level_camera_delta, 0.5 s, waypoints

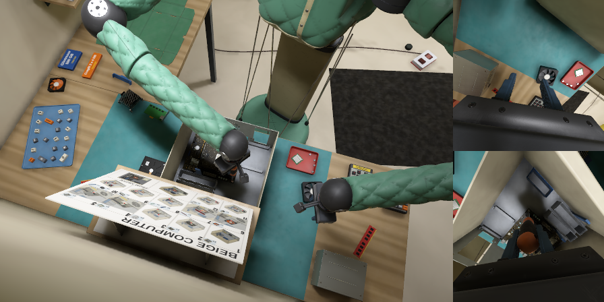R 11 953 306, 1 100 0, -80 1 -60, 32. L 278 934 158, 0 100 0, 0 0 100, 50. Base. Camera 1138, -1 93 36, 100 1 0

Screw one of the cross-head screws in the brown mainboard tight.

R499499497500371500468 L500500500 B500500500
